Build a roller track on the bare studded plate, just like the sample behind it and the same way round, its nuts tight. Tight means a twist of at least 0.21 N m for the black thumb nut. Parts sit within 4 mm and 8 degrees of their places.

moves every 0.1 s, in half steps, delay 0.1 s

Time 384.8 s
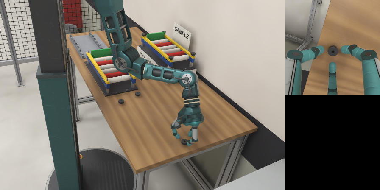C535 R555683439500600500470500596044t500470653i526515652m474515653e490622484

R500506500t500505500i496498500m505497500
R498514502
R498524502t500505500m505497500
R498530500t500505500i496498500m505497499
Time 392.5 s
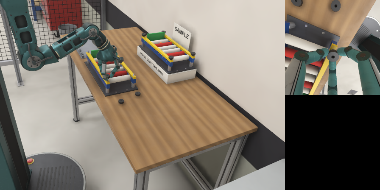C535 R466666522500600500406500467022t500481652i518510652m484509652e396626482

hold
hold
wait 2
R500504500
R500508500
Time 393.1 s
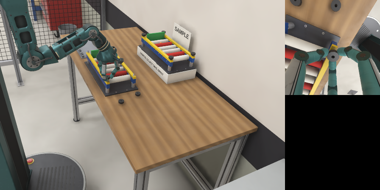C535 R466667522500600500406500467022t500481652i518510652m484509652e396626482

R500508500
R500506500500506500500
R500502500500536500500
R500500500500570500500
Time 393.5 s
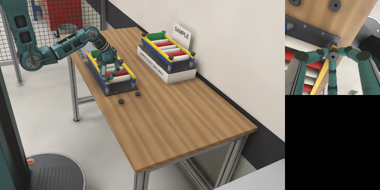C535 R466669522500600500405500469022t500481652i518510652m484509652e395626482

R498500500500588500500
R498500500500592500500
R498500500500590500500
R498500500498584500500
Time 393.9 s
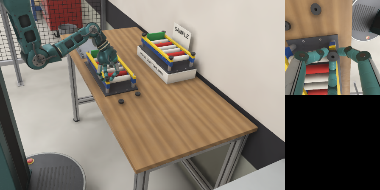C535 R467669522500600500404500527022t500481652i518510652m484509652e399626486

R498498500498554500500
hold
R498500500500502502500
hold
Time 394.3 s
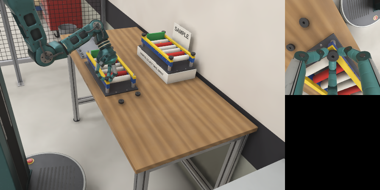C535 R467669522501600500422501563022t500481652i518510652m484509652e404625490

hold
Rt500508496i491495495m510494495
Rt500503499i497498499m503498499
Rt500499500i501500500m499500500
Rt500499500i501501500m499501500
Rt500498500i502501500m498501500
Rt500498500i502501500m498501500
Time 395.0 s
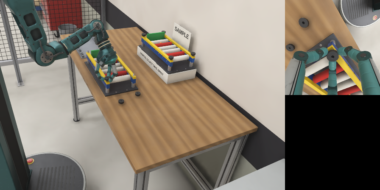C535 R467669522500600500422500562026t500479653i519511652m482510652e404625490

Rt500494500i505503500m495503500
Rt500487499i510506500m490506500
Rm490506500
Rt500493500
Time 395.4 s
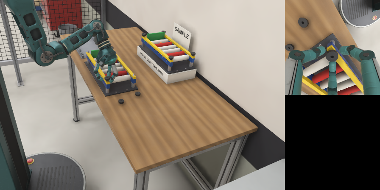C535 R466669522500600500422500562042t500470652i525515652m476514652e404625490

hold
hold
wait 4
R503500497
R529500482
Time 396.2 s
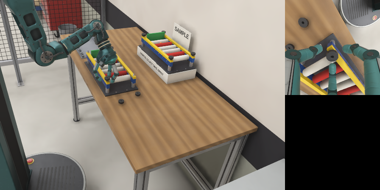C535 R466669522500600500422500562052t500466653i530517652m471517652e404625490

R551498473
R538498496
R510500528500500500500
R492502537
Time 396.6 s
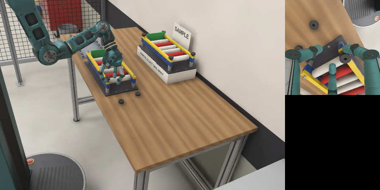C535 R474669520499600500422500562052t500466653i530517652m471517652e408624492

R489498533
R495500532i493496500
R504502536i491495499
R516500535i489494499
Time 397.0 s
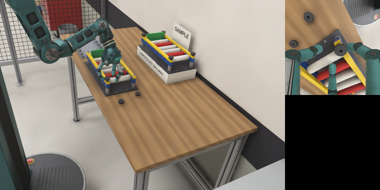C535 R471669526499600499422500562057t500466653i537521653m471517652e409624494

R519500531i488493498
R494500520i487493498
R464500504
R457500462i501501500
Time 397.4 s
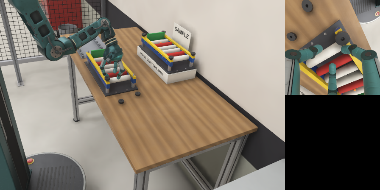C535 R472669531500600500422500562048t500466653i525515652m471517652e411622498

R474498426i505503501
R516500431
R551502462
R542502503
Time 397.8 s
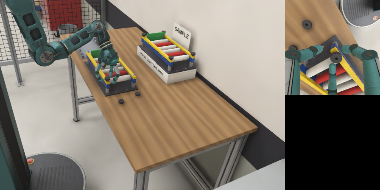C535 R470669519500600500422500562051t500466653i529517653m471517652e405625490

R510500528
R489500533
R486498532i497498499
R495500534i493496498
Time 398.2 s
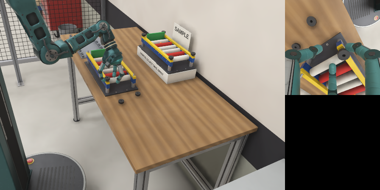C535 R472669522499600499421500562057t500466653i536521654m471517652e409624493

R506500536i491495498
R516500535i490494497
R519500533i488493497
R494500522i487492497
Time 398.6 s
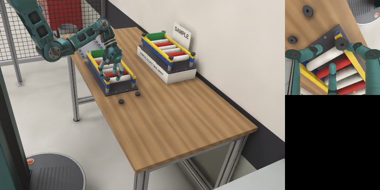C535 R473669529499600500422500562056t500466653i535520653m471517652e411623496

R466498505
R457500460i501501501
R471500424i504503501
R516500431
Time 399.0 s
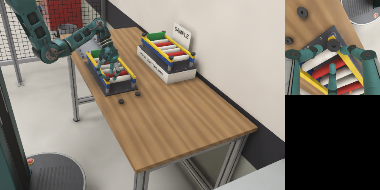C535 R467669526500600500422500562048t500466653i525515651m471517652e407624494

R554500464i503502501
R544502503
R508502529
R489500533
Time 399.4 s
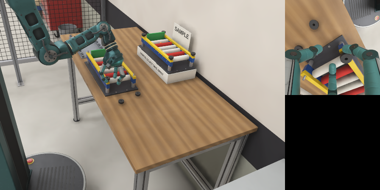C535 R474669520499600500422499562052t500466653i530517653m471517652e408624492

R487498534
R493500534i493496499
R504500536i491495498
R516500537i490494498
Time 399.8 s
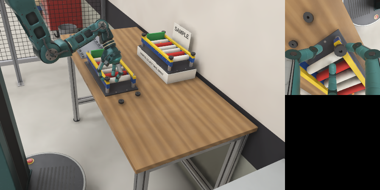C535 R471669526499600499422500562057t500466653i536521654m471517652e409624494

R519500533i489494497
R494500522i488493497
R466500503i494496498
R457500460i501501501
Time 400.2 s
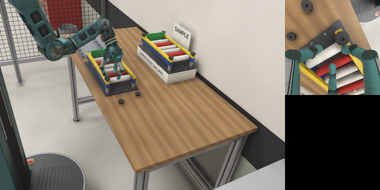C535 R472669531500600500422500562049t500466653i526515651m471517652e411622498

R472498426i504502501
R516500431
R553502462
R542502503
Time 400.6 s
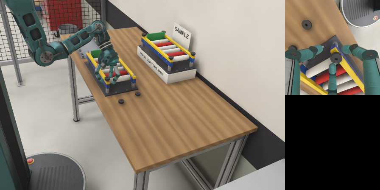C535 R470669519500600500422500562051t500466653i528516652m471517652e405625490

R511500530i501501500
R489500533
R487498534
R493498534i493496499
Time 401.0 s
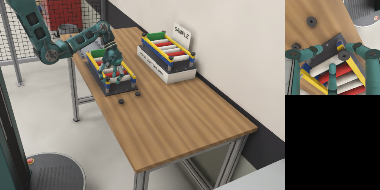C535 R472669522499600499421500562056t500466653i536521653m471517652e409624493

R504500536i491495499
R516502537i490494499
R519500533i488493498
R494498522i488493498
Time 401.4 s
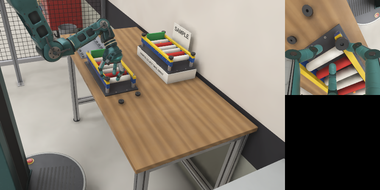C535 R473670530499600500422500562055t500466653i534520654m471517652e411623496

R464500504
R457500460i501501500
R474498426i504502501
R516500431i505503501
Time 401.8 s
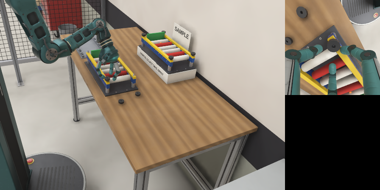C535 R467669526500600500422500562049t500466653i525515652m471517652e407624494

R553502462
R542502503
R509500531
R489500533
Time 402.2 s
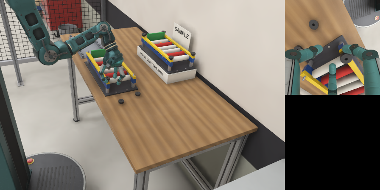C535 R474670520499600500422499562052t500466653i530518653m471517652e408624492

R486498532
R495500534i493496498
R506500536i491495498
R515500542i490494498
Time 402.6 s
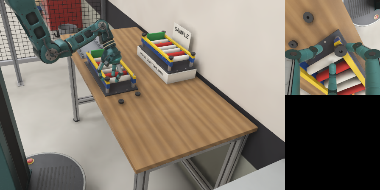C535 R471670526499600499422500562057t500466653i537521654m471517652e409624494

R512500538i488493497
R480498512i488493497
R449498480i497498499
R457500454i503502501
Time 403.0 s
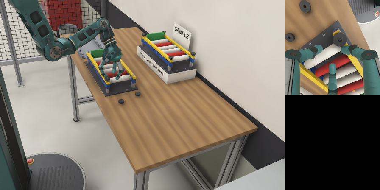C535 R470670530500600500422500562048t500466653i525515651m471517652e410623497

R484500446
R500500463
hold
hold
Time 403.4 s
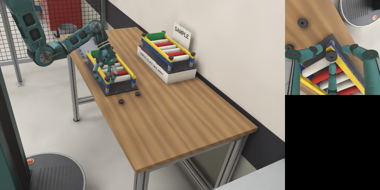C535 R466669521500600500422500562051t500466653i529517652m471517652e404625490

hold
hold
hold
R500500498
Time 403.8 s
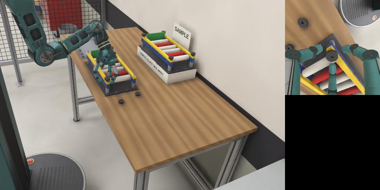C535 R466669522500600500422500562051t500466653i529517652m471517652e404625490

R500500498
hold
hold
R529500483
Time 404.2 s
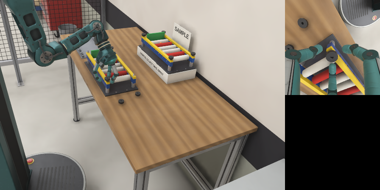C535 R466669522500600500422500562051t500466653i529517652m471517652e404625490

R553500472
R540498497
R512500528
R493500534
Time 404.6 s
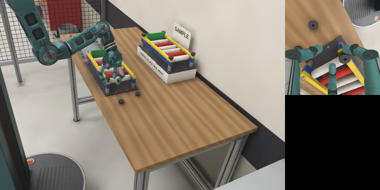C535 R474669520499600500422499562052t500466653i530517652m471517652e408624492

R488498531
R493500534
R504502538i492495499
R514500536i491495498
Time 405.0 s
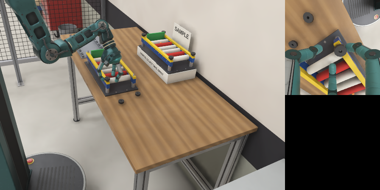C535 R471669526499600499422500562057t500466653i536521653m471517652e409624494

R517500531i489494498
R494498522i489493498
R466498505i493496499
R459500460i501501500
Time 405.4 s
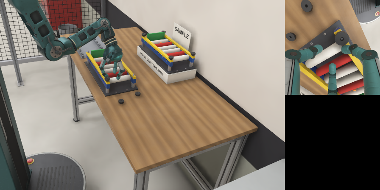C535 R472669531500600500422500562049t500466653i526515652m471517652e411622498

R473500424i504502501
R516500431
R551500462
R542502503
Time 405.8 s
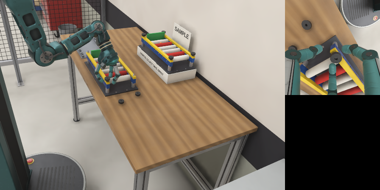C535 R470669519500600501422500562051t500466653i529517653m471517652e405625490

R510502528
R489500533
R486498532
R493498534
